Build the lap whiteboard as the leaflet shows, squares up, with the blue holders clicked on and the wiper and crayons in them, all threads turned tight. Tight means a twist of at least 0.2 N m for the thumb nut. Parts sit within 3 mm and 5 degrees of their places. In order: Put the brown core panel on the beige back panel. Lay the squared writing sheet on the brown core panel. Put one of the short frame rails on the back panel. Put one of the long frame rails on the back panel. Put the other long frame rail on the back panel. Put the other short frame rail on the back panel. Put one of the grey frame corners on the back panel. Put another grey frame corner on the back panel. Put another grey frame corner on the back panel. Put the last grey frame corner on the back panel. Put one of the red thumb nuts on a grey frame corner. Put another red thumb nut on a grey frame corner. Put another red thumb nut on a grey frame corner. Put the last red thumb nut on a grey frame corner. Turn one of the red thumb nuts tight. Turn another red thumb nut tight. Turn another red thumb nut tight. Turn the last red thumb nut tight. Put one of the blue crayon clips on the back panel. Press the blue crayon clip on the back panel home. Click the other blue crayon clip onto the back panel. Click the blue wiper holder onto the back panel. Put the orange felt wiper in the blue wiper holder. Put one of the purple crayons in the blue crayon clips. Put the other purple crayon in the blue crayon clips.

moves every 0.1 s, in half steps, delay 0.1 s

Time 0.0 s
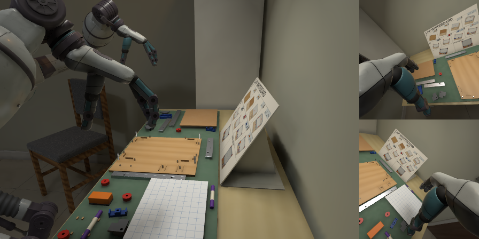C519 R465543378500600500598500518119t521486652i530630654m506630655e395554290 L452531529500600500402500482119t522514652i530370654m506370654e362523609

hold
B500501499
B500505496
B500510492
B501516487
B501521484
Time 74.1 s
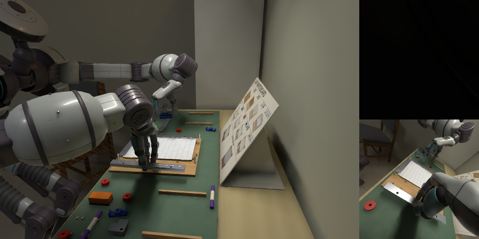C519 R471593426501600500517500598020t521537653i529577655m506577654e378547339 L478591520500600499591501541053t521495654i522398652m508446593e437552612

R517508605 L499514561503564504500t500490495i503510483e508440499
R514514587499496496500 L498514559502564502500t501490489i503509488e506428501
R508520553 L496526555502558502500t502490484i502509494e502438502
R503518524 L496536545502550502500t502491484i500503499e504448497
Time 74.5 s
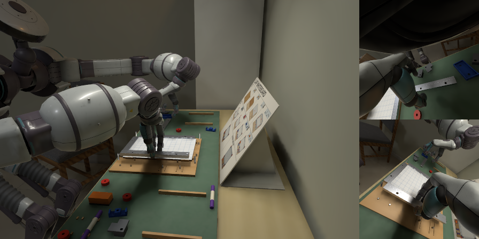C519 R475595445503600499515501599020t521537653i529577655m506577654e389548346 L477595532498600499600502498033t523482644i525411635m508446593e438540612

R501514504 L499544533504534501500t501491490i500504500e503462495
R500510502 L498542516504520499500t501490495i501503500e503474495
R502502502 L501530506502508500500t500501502i500502499e503476493
R500502500 L501518504t500501501i500503499m500500498e501478496
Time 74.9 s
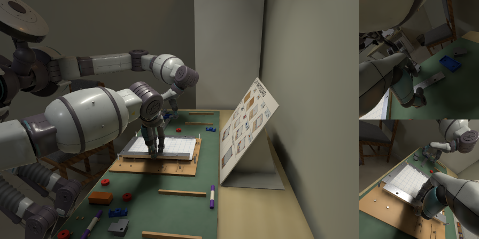C519 R475597445503600499515500599020t521536653i529577655m506577654e389549346 L477603536497600501598503481021t524471634i526415635m508446593e438534612

L500506502t500503499i500501500m501500500e501480496
L498504500t500497498e500488500
Ri500493498 Lt500494499m500500501e500492500
Lt500497499i500501500
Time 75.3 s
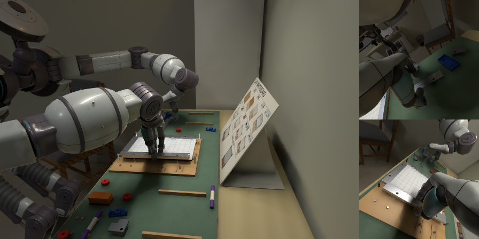C519 R475598445503600499515500599020t521536653i529577655m506577654e389549346 L477604537497600501598503481021t524472633i525416635m509446593e438531611

Lt500499500i500501500
Lt500498500i500500501
Lt500498500i500502500m500500499
Li500499500m500500501
Lt500499500
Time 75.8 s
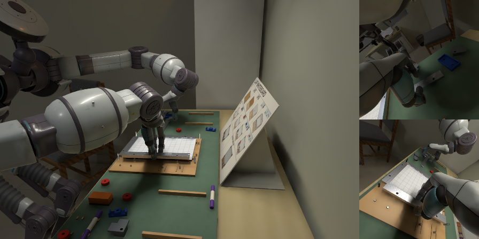C519 R475597445503600499515500599020t521536653i530577655m506577654e389549346 L477604536497600501598503481017t524468633i526416635m508446593e438531611

Li500499500m500500501
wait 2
R500510502498502502500 L497508496
R500520502 L497516494
R500520502498502502500 L497526494
L500530498
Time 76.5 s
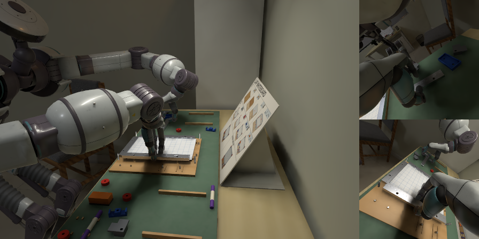C519 R475600445502600498516501599020t520536653i530577655m506577654e389550347 L476606536497600501598503481017t524468633i526416635m508446593e439533611

L500526500
L500518500
L500508498
L500504498
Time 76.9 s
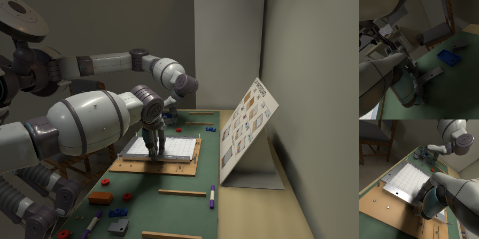C519 R475600445502600498516501599020t520536653i530576655m506577654e389550347 L476611536497600501598503481017t524468633i526416635m508446593e439535610

hold
hold
L500502500
L500504500
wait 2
Rt500506499i500497500m500497499 Lt500496500i500503500
Rt500501500i500499500m500499500 Lt500495500i500505500
Rt500499500i500501500m500501500
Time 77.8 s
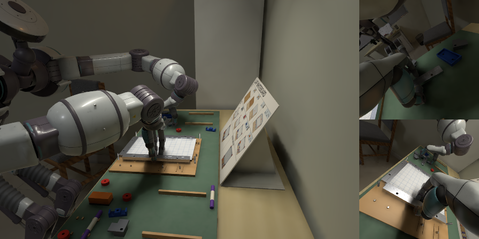C519 R475600445502600498516501599021t520536653i530576655m506577654e389550347 L476611535497600501598503481015t524467633i526417635m508446593e439535610

Li501505500
Rt500500499i500502500m500502500 Li501505500
Rt500499500i500503500m500502500 Lt500503500i500501500
Rt500496500i500506500m500505500 Lt500501499i500501499m500500498
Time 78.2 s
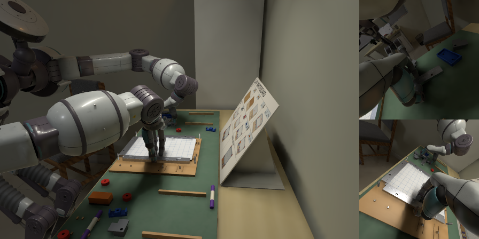C519 R475600445502600498516501599022t520535653i530577654m506579654e389550347 L476611535497600501598503481010t524464633i526421635m508446593e439535610

R500500500t500497500i500507500m500504500 Lt500499499i500502499m500501496
R500486500i500508501
R500468498e502480500 Lt500497499i500503499m500500496
R499446490500494500500i500502500m500501500e499470496 Lt501497499m500500496
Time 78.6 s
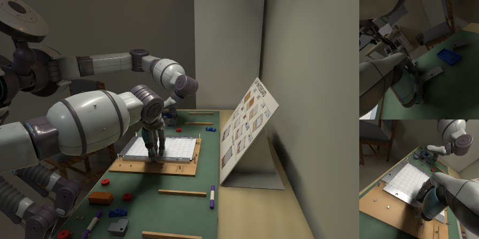C519 R475598445502600498516501599031t520532653i530584655m506583655e389549347 L476611535497600501598503481010t524464633i526422635m508447590e439535610

R497436476500486500500t501500500i500499500 Li501504499m500500496
R491450451500472500500 Lm500500496
R488474431500462500500 Lt500497500m500500496
R489492437500466502500
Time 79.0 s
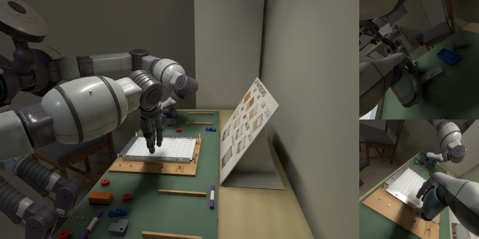C519 R473587439503600498502501600032t521532653i530584655m506584655e388546345 L476611536497600501598503481009t524464632i527422635m508446585e439535610

R494498456500478502500 Lm500500497
R497500480500488502500 L500498502
L500492502m500499498e500492500
L500482500e500486500
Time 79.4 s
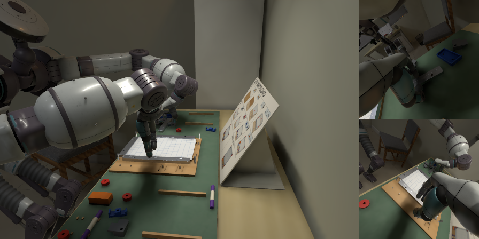C519 R472587431503600500488501599032t521532653i530584655m506584655e387546344 L476611536497600501598503481009t524464633i527422635m508446581e439534611

R500500500e502492502 L502470498i500503499m500498498e500482500
L501448496e498474500
L506430487e503452490
L520432457e520444457
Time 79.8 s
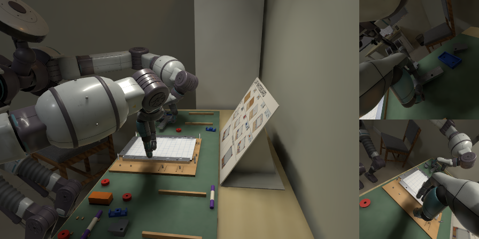C519 R472587431502600499488501599032t521532653i530584655m506584655e387545344 L476603535497600501598503481010t524464633i526422635m508444579e439528610

L538448424e536454424
L550474400500498500500e547484402
L555490391e547500392
L555502391500498500500t501496499i501504499e544506385
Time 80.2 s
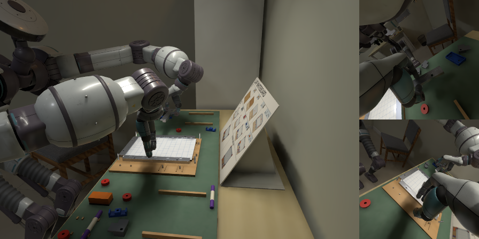C519 R472587431502600499488501599032t521532653i530584655m506584655e387546344 L484594519497600501598503482010t524464633i526422635m508444579e447523592

L555500391e538506382
L553502391500498498500e533508376
L553502389500498498500e526514373
L557500389500498498500e519512364
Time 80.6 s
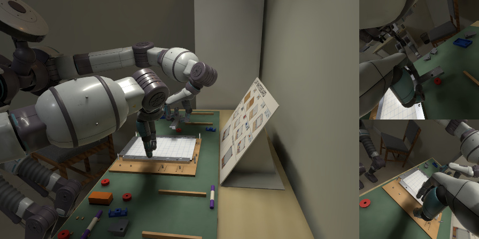C519 R472587431502600499488501599032t521532653i530584655m506584655e387545345 L495594497496600501599504483010t524464633i527423635m508444579e454525566

L555502389500498498500e512518357
L555502391e501522350
L552508396499498496500e492524342
L542528413e483524353
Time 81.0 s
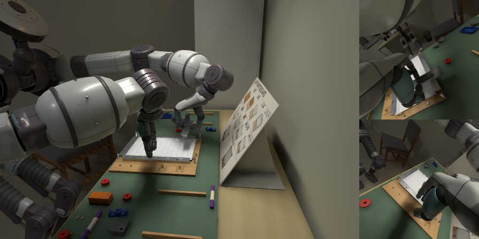C519 R472587431502600499488501599032t521532653i530584655m506584655e387545344 L507594474495600501599505485010t524464633i527423635m508444579e455530534

L531548437e478526374
L518548467
L508534489
L504518501
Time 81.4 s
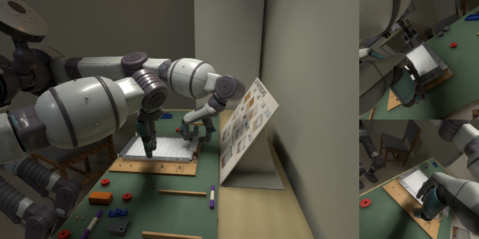C519 R472587430502600499488501599032t521532653i530584655m506584655e387545344 L512602463496600501599504485010t524464633i527423635m508444579e451535516

L502512502
hold
hold
hold
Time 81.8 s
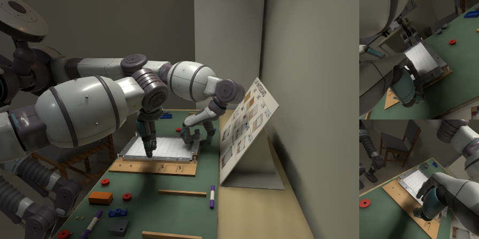C519 R472587431502600499488501599032t521532653i530584655m506584655e387545344 L512604463497600501599503485010t524464633i527423635m508444579e451536515

hold
hold
hold
hold
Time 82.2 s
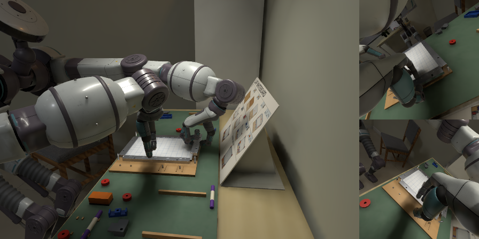C519 R472587431502600499488501599032t521532653i530584655m506584655e387545344 L512604463497600501599503485010t524464633i527423635m508444579e451536516

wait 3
Rt500497501i500505501m500498498
Rt500485503i498518503m501484487
Rt500471502i495534501m502474467
Rt501465500i493536498m502473453
Rt501468496i494528495m502489456
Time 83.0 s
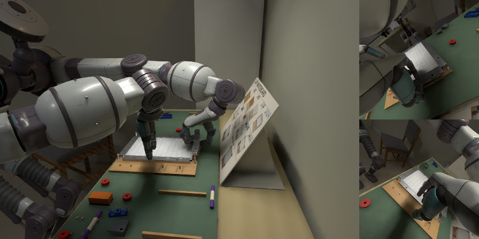C519 R472587431502600499488501599053t521512656i526609657m507562632e387545344 L512604463497600501599503485010t524464633i527423635m508444579e451536516

Rm501497476
Rm500498490
Rm500499494
hold
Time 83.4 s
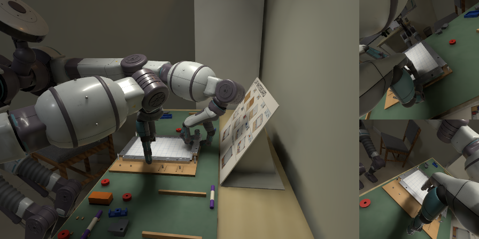C519 R472587431502600499488501599084t522487652i522628653m508554597e387545344 L512604463497600501599503485010t524464633i527423635m508444579e451536516

L498502500502498498500
L496506499503498495500
L496510499503498495500e506508513
L498516498
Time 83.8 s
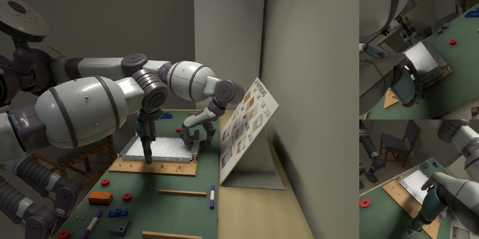C519 R472587431502600499488501599085t522486652i522629653m508554593e387545344 L512605463499600503599501486010t524464633i527423635m508444579e452536518

L500516500
hold
hold
hold
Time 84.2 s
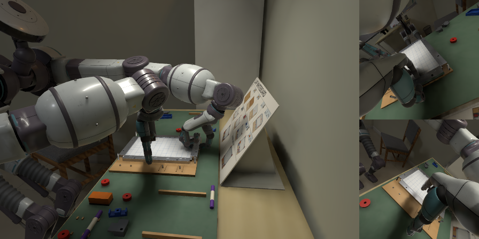C519 R472587431502600499488501599085t522486652i522629653m508554593e387545344 L512607463500600503599501487010t524464633i527423635m508444579e452538518

hold
hold
hold
hold
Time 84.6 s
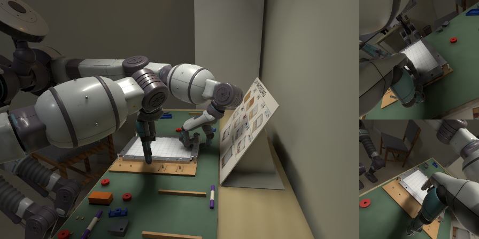C519 R472587431502600499488501599085t522486652i522629653m508554593e387545344 L512607463500600503599501487010t524464633i527423635m508444579e452538518

hold
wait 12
R497502478500490500500t500506501i500499500 Lt501497499i500503499
R492504455500476500500t500510501i500495501 Lt501499500i500501500e502510500
R487506421500458500500t499512501i499492501 Lt500501500i500499500
